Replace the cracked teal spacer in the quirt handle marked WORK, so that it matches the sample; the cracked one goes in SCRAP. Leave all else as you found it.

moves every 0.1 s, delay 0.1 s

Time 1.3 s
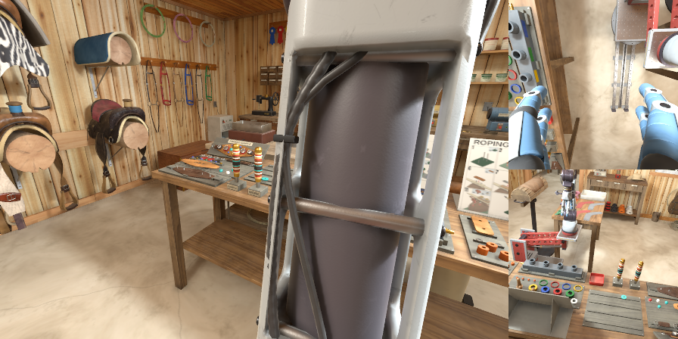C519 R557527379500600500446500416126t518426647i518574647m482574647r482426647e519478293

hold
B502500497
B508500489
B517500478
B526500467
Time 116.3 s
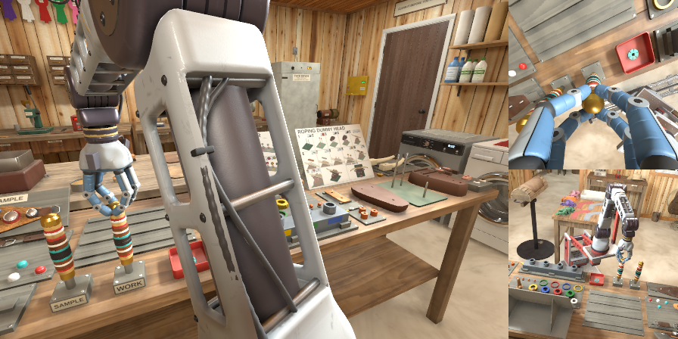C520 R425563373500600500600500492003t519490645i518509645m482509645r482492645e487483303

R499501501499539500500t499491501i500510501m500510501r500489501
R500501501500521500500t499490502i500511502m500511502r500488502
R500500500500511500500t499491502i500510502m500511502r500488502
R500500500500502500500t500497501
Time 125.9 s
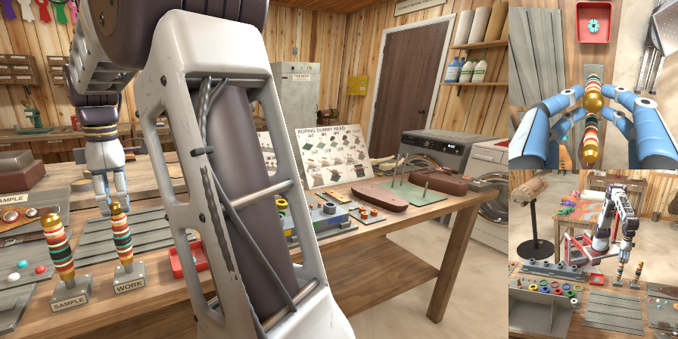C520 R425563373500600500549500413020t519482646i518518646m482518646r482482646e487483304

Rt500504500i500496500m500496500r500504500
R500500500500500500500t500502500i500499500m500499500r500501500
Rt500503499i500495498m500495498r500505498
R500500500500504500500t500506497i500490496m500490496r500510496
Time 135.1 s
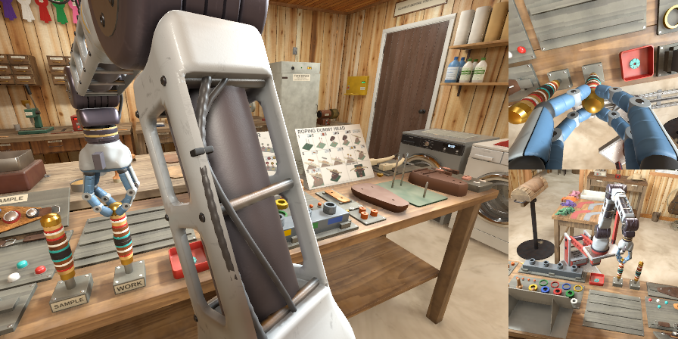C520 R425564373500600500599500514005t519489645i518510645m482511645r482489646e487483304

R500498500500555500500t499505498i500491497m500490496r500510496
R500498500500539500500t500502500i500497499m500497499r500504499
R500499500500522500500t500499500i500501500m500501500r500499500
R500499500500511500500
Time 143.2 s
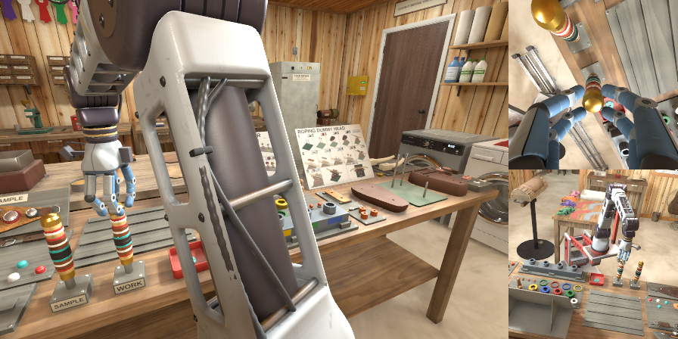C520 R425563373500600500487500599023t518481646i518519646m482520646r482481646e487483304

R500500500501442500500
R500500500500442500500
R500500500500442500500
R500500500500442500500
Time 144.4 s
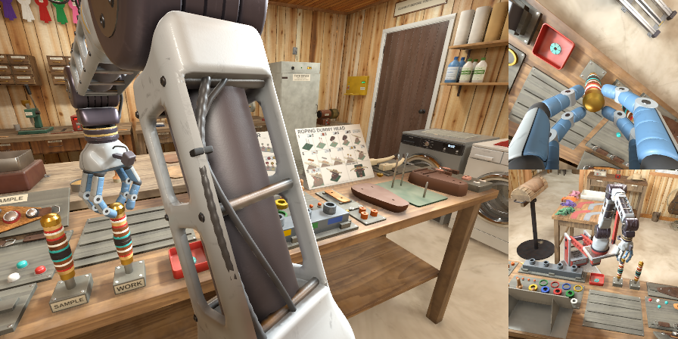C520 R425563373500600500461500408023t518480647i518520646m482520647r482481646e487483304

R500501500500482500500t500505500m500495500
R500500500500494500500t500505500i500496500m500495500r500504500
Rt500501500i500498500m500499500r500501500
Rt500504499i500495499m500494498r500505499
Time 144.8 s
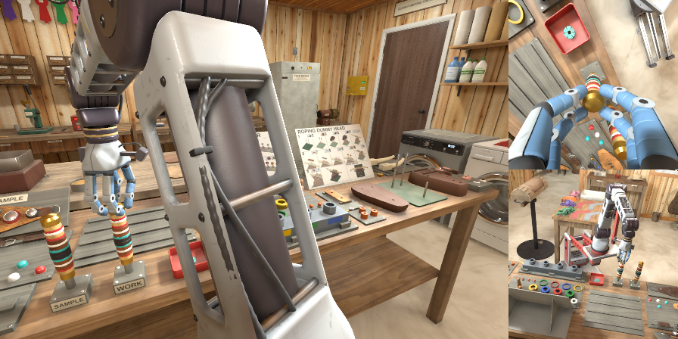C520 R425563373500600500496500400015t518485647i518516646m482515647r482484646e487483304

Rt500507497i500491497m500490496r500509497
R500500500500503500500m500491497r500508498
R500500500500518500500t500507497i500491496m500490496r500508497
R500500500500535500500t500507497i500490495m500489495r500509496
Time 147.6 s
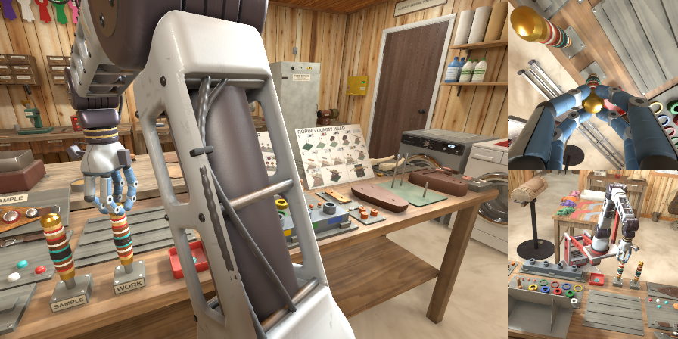C520 R425564373500600500526500597004t519490646i518510645m482510645r482490645e487483304

hold
Rm500486494r500514494
hold
hold
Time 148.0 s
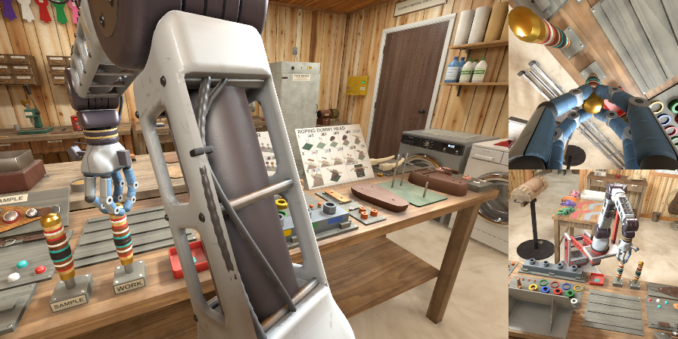C520 R425564373500600500521500598002t520492645i518510645m482507645r482490645e487483304

R500499500500503500500t499511496i500484493m500485493r500516493
R500499500500506500500t499511495
R500499500500507500500
R500499500500507500500t498507497i500489496m500489496r500511496
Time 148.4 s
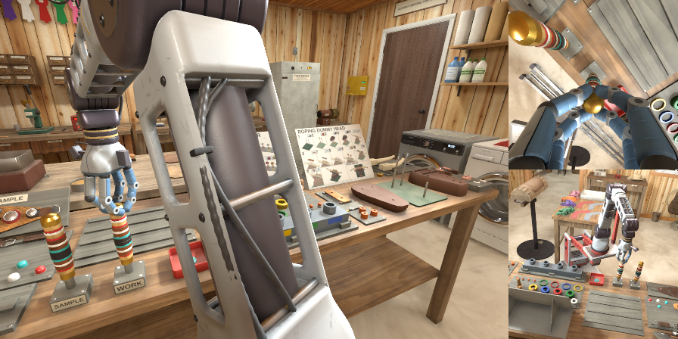C520 R425564373500600500526500596001t520492645i518509645m482508645r482491645e487483304

R500499500500505500500t498509497i500487495m500487495r500512495
Rt498510495i500486493m500485493r500514493
Rt499513494i500483492m500482491r500517492
hold
Rt499512494i500484492m500483492r500516492
R500499500500498500500t499503498i500493496m500493496r500507496
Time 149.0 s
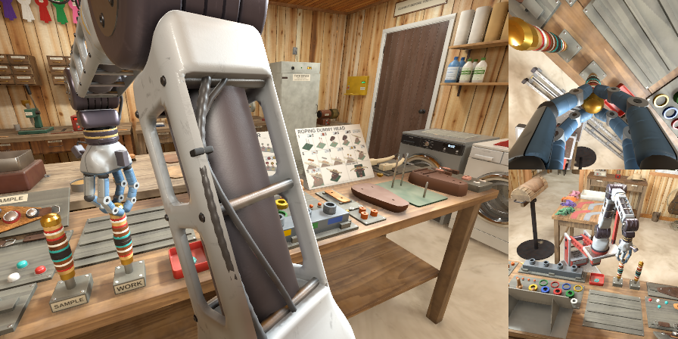C520 R425564373500600500531500595000t520492646i518508645m482508645r482492645e487483304

R500499500500496500500t499486500i500512500m500512500r500488500
R500498500500496500500t499475501i500524501m500525501r500476501
R500496500500496500500t499474501i500527501m500527501r500474501
R500490500500497500500t499484501i500521501m500520501r500479501
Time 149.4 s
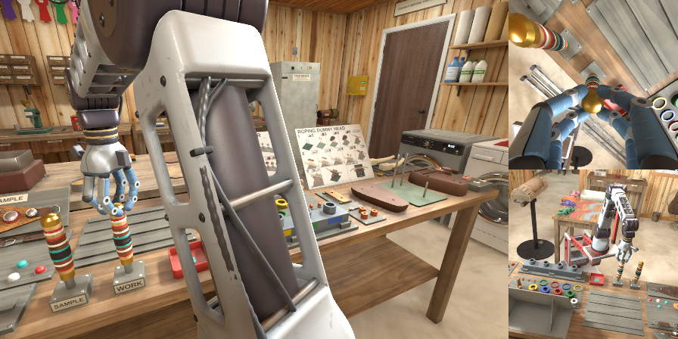C520 R425564373500600500527500596021t519480646i518517645m482517645r482483645e487483304

R500484500t499495500i500508500m500508500r500491500
R500477499r500498500
R500471500i500499500
R500464500m500499500
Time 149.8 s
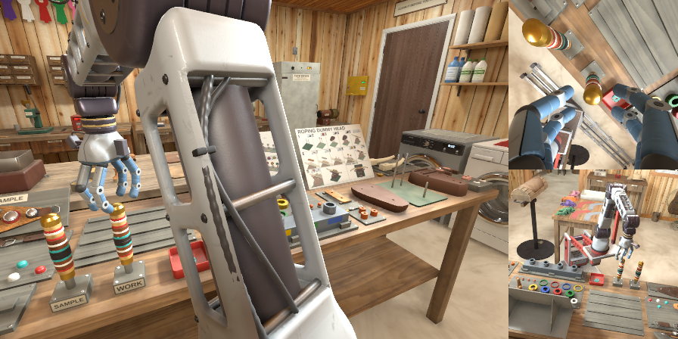C520 R425557373500600500524500597054t518465647i518536646m482535646r482464646e488482303

R501461500
R501468499r500501500
R500479500
R499489500
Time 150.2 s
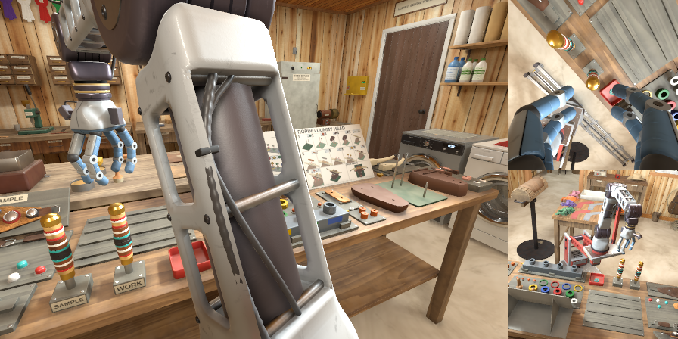C520 R425542373500600501524499597053t518466647i518535646m482534646r482465646e488482302

hold
hold
hold
hold
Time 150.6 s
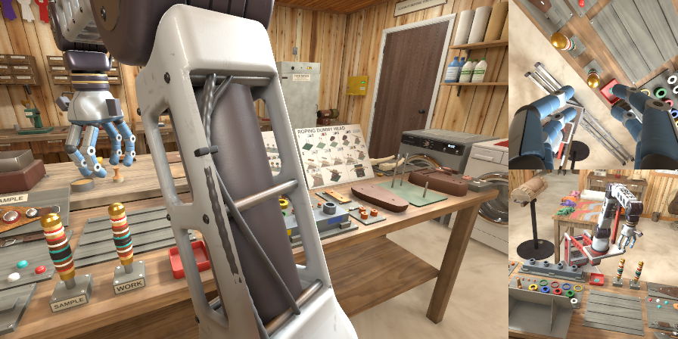C520 R425539373500600500524500597053t518466646i518535646m482534646r482465646e488482302

hold
hold
hold
hold
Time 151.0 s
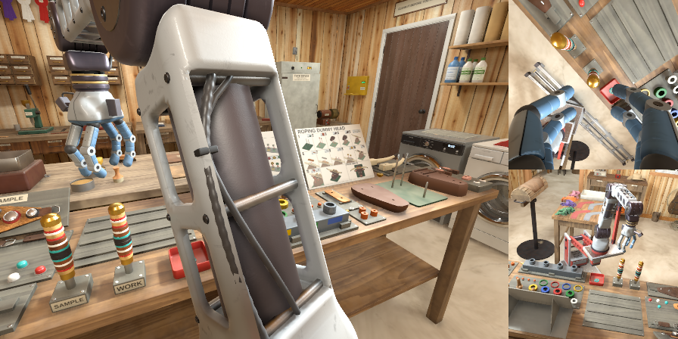C520 R425539373500600500524500597053t518466647i518535646m482534646r482465646e488482302

hold
hold
hold
hold
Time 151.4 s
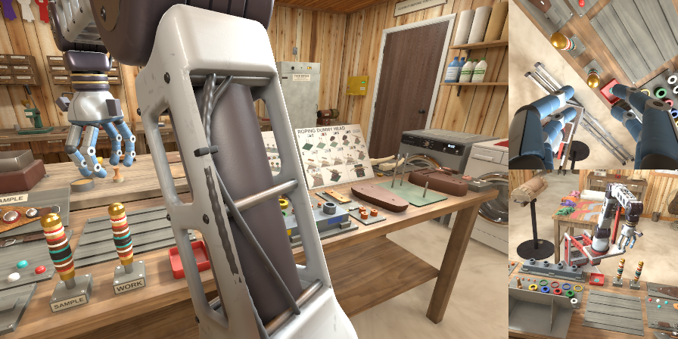C520 R425539373500600500524500597053t518466647i518535646m482534646r482465646e488482302

done
